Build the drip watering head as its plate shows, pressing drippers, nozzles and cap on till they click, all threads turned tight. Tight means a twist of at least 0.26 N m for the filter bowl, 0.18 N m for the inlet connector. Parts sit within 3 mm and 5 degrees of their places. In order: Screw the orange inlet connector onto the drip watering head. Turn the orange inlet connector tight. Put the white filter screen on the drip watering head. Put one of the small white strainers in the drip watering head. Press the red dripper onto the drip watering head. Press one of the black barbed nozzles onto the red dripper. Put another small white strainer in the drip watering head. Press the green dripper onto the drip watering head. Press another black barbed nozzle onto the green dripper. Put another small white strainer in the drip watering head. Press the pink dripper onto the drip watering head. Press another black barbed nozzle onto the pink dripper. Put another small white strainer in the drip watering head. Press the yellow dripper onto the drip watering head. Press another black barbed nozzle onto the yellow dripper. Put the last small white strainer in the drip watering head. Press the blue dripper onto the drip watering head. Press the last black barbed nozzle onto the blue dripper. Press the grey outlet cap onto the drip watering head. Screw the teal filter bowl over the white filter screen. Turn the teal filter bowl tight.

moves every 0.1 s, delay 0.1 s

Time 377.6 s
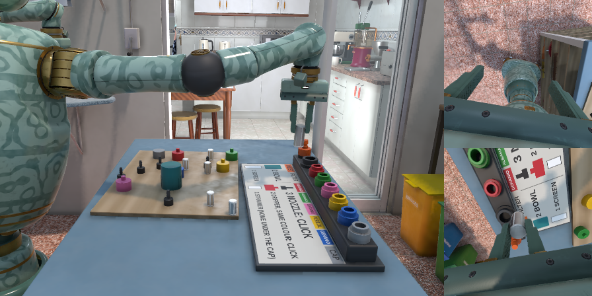C518 R555566486499600501401499512024e493524448 L358545585500600500595500468110e286498580

R516510503499511499500
R509506501
hold
hold
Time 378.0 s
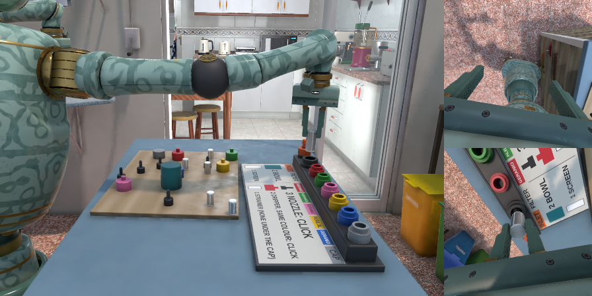C518 R561569487500600500403500525024e496528459 L358545585500600500595500468110e286498580

hold
hold
hold
R500505499
R501509499500501500500
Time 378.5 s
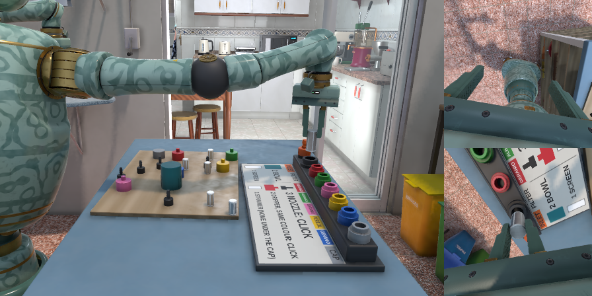C518 R561569487500600500403500525024e496528459 L358545585500600500595500468110e286498580

R501510499
R500509500
R499509500
R499510499
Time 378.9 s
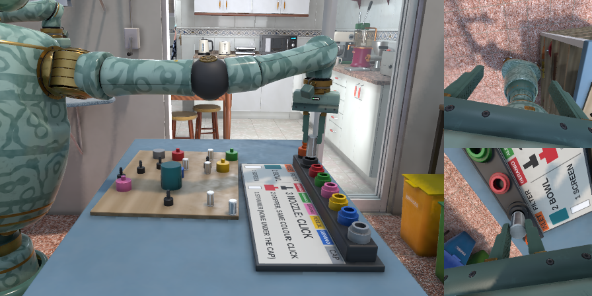C518 R562573487500600500403500525024e496528459 L358545585500600500595500468110e286498580

R500510499
R500509500
R500508500
R499506500
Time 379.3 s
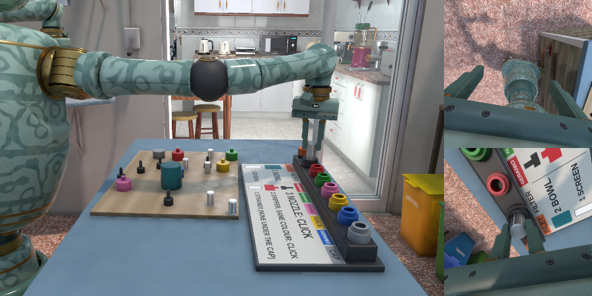C518 R562577487500600500403500526024e496529458 L358545585500600500595500468110e286498580

R500504499
R500501499
R500500500
hold
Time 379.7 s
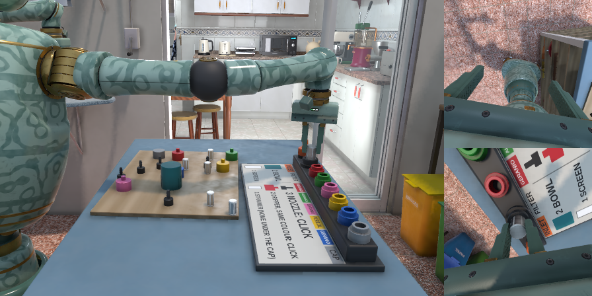C518 R562579487500600500403500526024e496529457 L358545585500600500595500468110e286498580

R500500500500500500512
hold
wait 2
R499498500500499500500
R498489500500496500500
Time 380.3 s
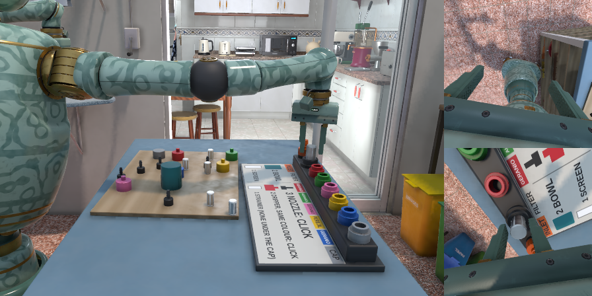C518 R562579487500600500403500526036e496529457 L358545585500600500595500468110e286498580

R496479501500492500500
R487472506500487500500
R477471512500483500495
R465479519500481499500
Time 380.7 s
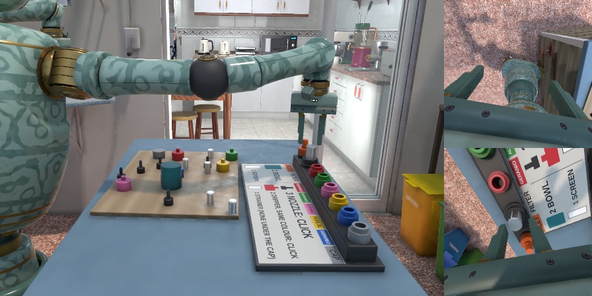C518 R559572488500600500401500514036e495527456 L358545585500600500595500468110e286498580

R455491524500481500500
R449502526500481501500
R449508526500481501500e494497484
R449511526500481501500e495500488
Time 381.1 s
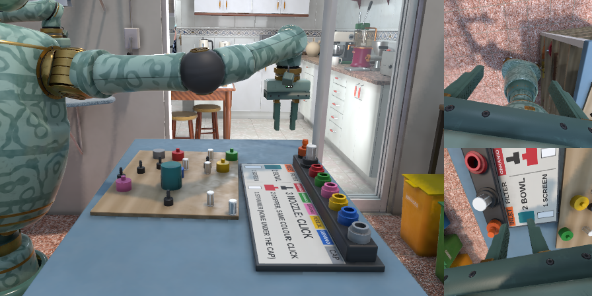C518 R542567498501600500401501487031e492523446 L358545585500600500595500468110e286498580

R449513526501481501500e498502494
R449513526501481501500
R450513526500481501500
R450515526500481501500
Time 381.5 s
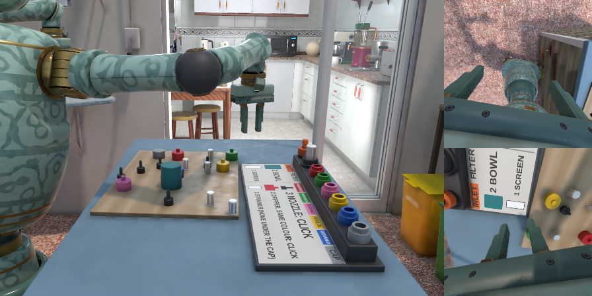C518 R521572509501600500408501460031e491523443 L358545585500600500595500468110e286498580

R452516525500481501500
R458517522500481501500
R466518518500482501500
R476518512500485501500
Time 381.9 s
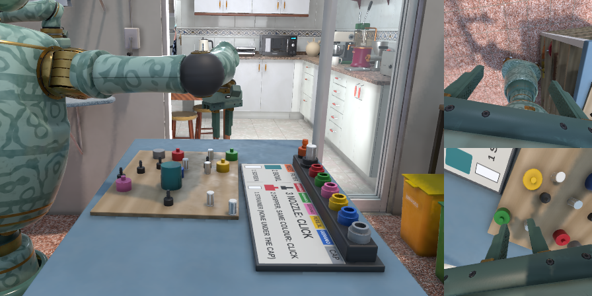C518 R502579519501600500423500436031e493525447 L358545585500600500595500468110e286498580

R486516507501489501500
R494509503501494500500
hold
hold
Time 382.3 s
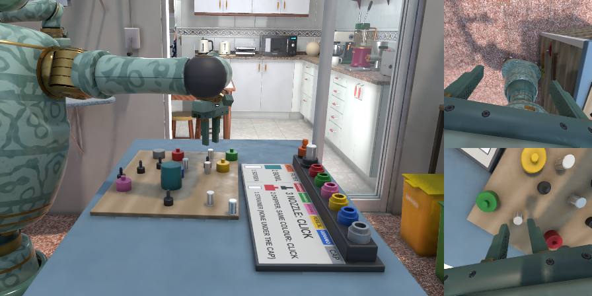C518 R495585523500600500435500424031e494527450 L358545585500600500595500468110e286498580

hold
R500507499
R500515499500500500495
R500515499
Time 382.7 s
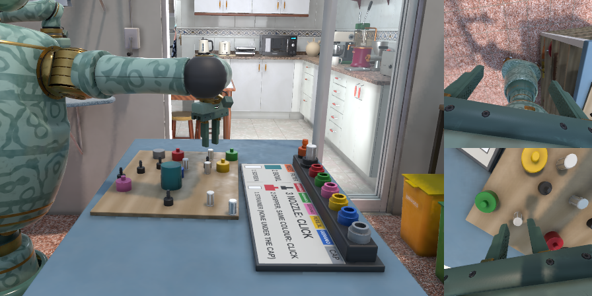C518 R495587522500600500435500424031e494527450 L358545585500600500595500468110e286498580

R500510500
hold
hold
hold
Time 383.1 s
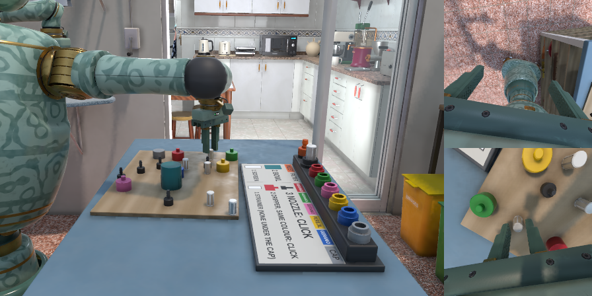C518 R495591522500600500435500424026e494527451 L358545585500600500595500468110e286498580

R500500499500500500487
hold
hold
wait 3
R501490499
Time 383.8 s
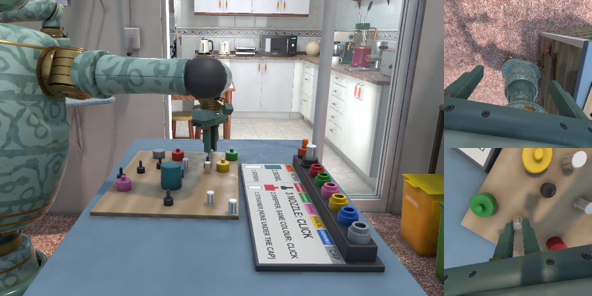C518 R495591522500600500435500424016e494527451 L358545585500600500595500468110e286498580

R503479497
R511472491
R520471484
R529474476
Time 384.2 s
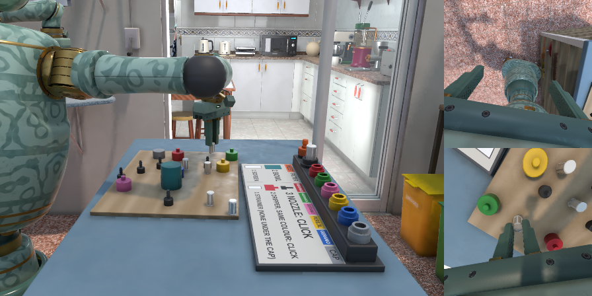C518 R497584521500600500435500424016e493526448 L358545585500600500595500468110e286498580

R536479471e491492479
R540484468e491495480
R541488467
R541490466
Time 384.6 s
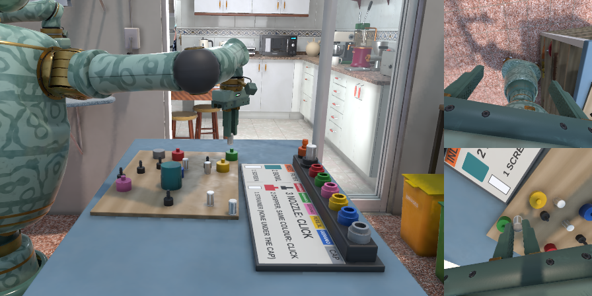C518 R511575510500600500435500424016e490522440 L358545585500600500595500468110e286498580

R541491466500500500500
R541492467
R542492467
R542492466
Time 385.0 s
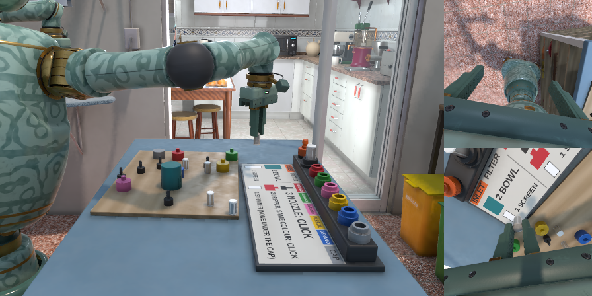C518 R529571495499600501435500424016e488519436 L358545585500600500595500468110e286498580

R542493466e503501506
R542494467
R542496468
R538500471
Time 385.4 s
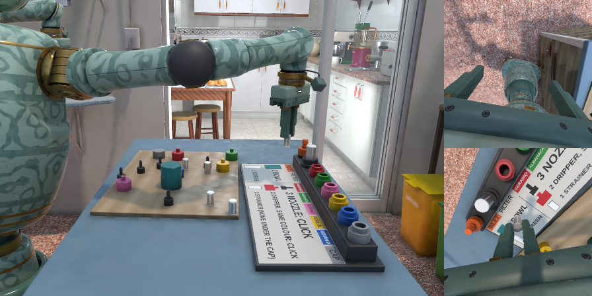C518 R547568481499600501435500424016e489519439 L358545585500600500595500468110e286498580

R531504476
R521509483
R513511490
R506508496
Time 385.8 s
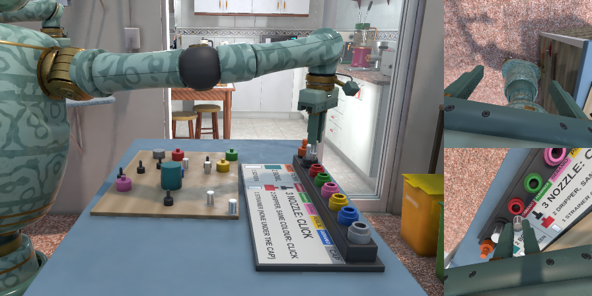C518 R560569471499600500435500424016e493522447 L358545585500600500595500468110e286498580

R502502499
hold
R500500500
hold
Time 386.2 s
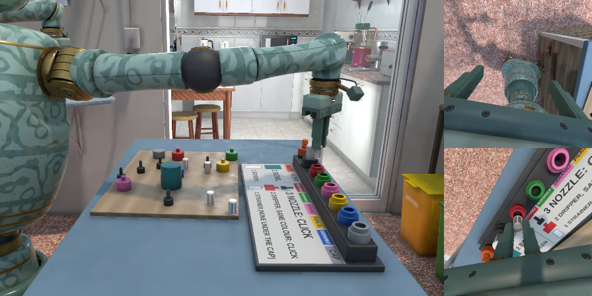C518 R562571470500600500435500424016e493523448 L358545585500600500595500468110e286498580

R500504500
R500507500
R500508500
R500508499
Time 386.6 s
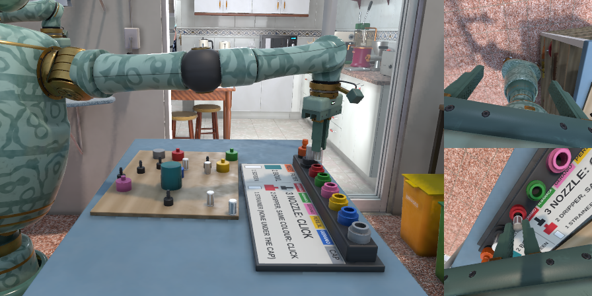C518 R562573470500600500435500424016e493523448 L358545585500600500595500468110e286498580

R500509499
R500510500
R500512500
R500513500
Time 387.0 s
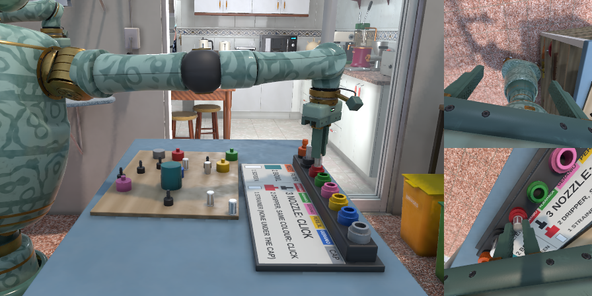C518 R562577470500600500435500424016e493523448 L358545585500600500595500468110e286498580

R499511499
R499508499
hold
R500501500
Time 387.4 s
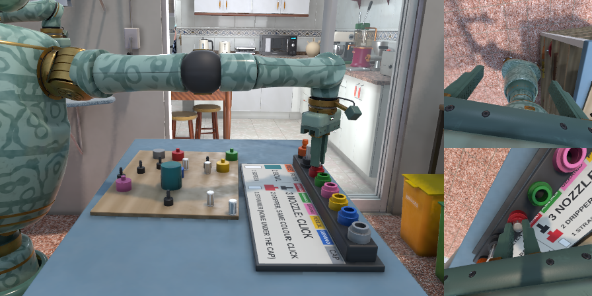C518 R562582469500600500435500424016e493524447 L358545585500600500595500468110e286498580

hold
hold
R500499500500500500512
hold
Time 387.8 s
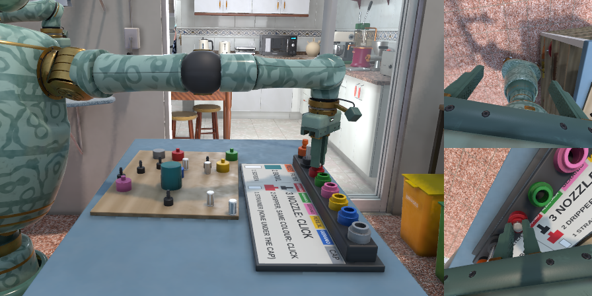C518 R562582469500600500435500424017e493524448 L358545585500600500595500468110e286498580

hold
hold
R498498500
R495492502500499500500
R489485506500498500500
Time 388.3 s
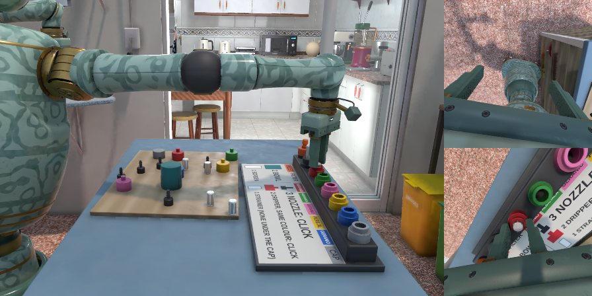C518 R562581470500600500435500424028e493524447 L358545585500600500595500468110e286498580

R478486512500497500500
R467490519500496500500e487488475
R458495524500496500500e487491475
R453498526501496500500e487493477
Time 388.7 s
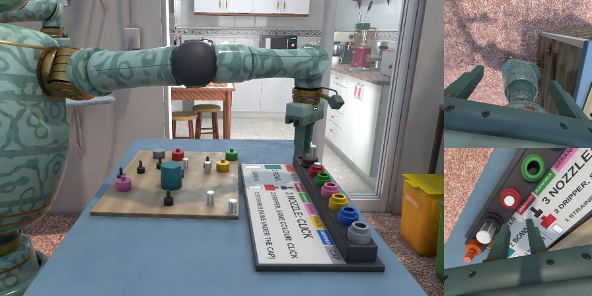C518 R551576476500600500439500421028e490519440 L358545585500600500595500468110e286498580

R450500527501496501500e489494482
R450500528500496501500e492497487
R451500529500495501500e495499492
R451501528500495501500e497501495
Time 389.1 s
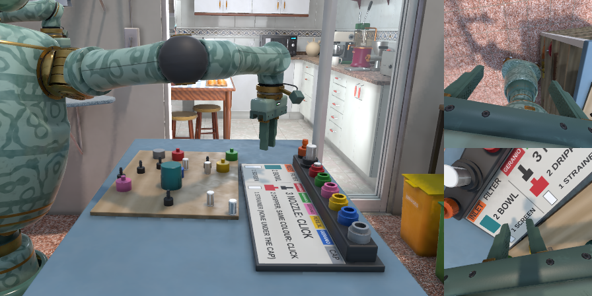C518 R530577488501600500444500417028e485517432 L358545585500600500595500468110e286498580

R451502528500496501500
R451501529500496501500
R451501529501496501500
R451501529501495501500
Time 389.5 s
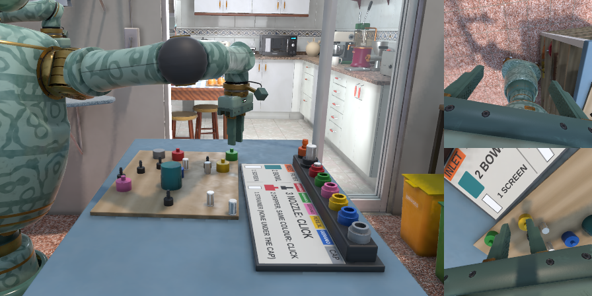C518 R510577500500600500449500414028e485517432 L358545585500600500595500468110e286498580

R451501528500495500500
R451502528500496500500
R451503529500496501500
R452505528500496501500
